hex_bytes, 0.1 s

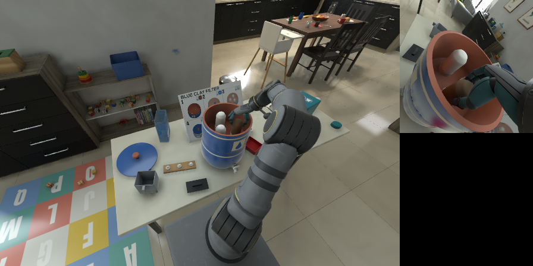R 179 519 528, 1 100 1, -97 0 25, 40, tips 14 13 105, 18 65 105, 3 65 105. Base. Head -25 48. Camera 780, 0 74 67, 100 0 0

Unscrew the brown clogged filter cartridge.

8047FF8068037FC560B05800800800800800800800800800800800800800800
